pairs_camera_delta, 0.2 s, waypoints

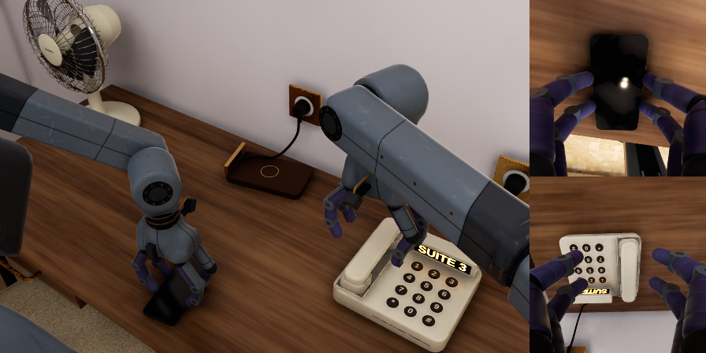R 179 97 930, 4 76 65, -81 -36 47, 89, tips 22 -54 176, 22 54 176, -22 55 176, -22 -54 176. L -166 207 1086, 4 76 65, 90 25 -36, 63, tips 22 41 176, 22 -41 176, -22 -42 176, -22 41 176. Camera 874, -4 -76 -65

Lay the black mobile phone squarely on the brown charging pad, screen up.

R: position x=+0 y=+0 z=+0 rotation rx=-0.3 ry=-0.1 rz=-0.1 grip=+1 thumb thumb_x=+0 thumb_y=+0 thumb_z=+0 index index_x=+0 index_y=+0 index_z=+0 middle middle_x=+0 middle_y=+0 middle_z=+0 ring ring_x=+0 ring_y=+0 ring_z=+0 | L: position x=+0 y=-1 z=-1 rotation rx=-0.1 ry=-0.1 rz=+0.0 grip=-27 thumb thumb_x=+0 thumb_y=-15 thumb_z=-3 index index_x=+0 index_y=+20 index_z=-4 middle middle_x=+0 middle_y=+20 middle_z=-4 ring ring_x=+0 ring_y=-20 ring_z=-4
